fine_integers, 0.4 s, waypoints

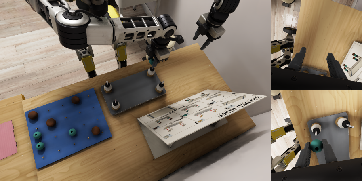R 370 130 138, 0 0 -100, 100 0 0, 29. L 377 370 175, 0 0 -100, 100 4 0, 53. Base. Camera 682 -173 740, -32 26 -91, 42 90 11
36978,13018,13752,-22220,-22169,-5,2862,37665,37019,17539,-21743,-22672,17,5254,0,0,0

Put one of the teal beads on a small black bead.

37184,14459,12268,-22229,-22165,-1,2373,37684,37049,17558,-21740,-22673,17,5254,-5,1,0
